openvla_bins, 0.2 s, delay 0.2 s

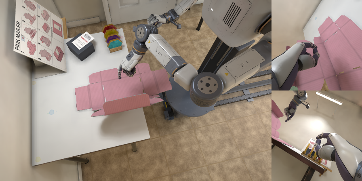R 78 -383 1172, -75 64 14, -32 -18 -93, 0, tips 32 78 94, 29 110 121, 6 40 64, -10 38 58, -22 37 55. L -15 -77 890, 22 62 75, 92 -39 5, 0, tips 33 -78 95, 29 -110 121, 6 -40 64, -10 -37 59, -22 -37 55. Camera 1761, -2 -40 -92

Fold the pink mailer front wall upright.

128 134 142 128 128 128 0 128 128 128 128 128 128 128 128 128 128 128 128 128 128 128 128 134 142 128 128 128 0 128 128 128 128 128 128 128 128 128 128 128 128 128 128 128
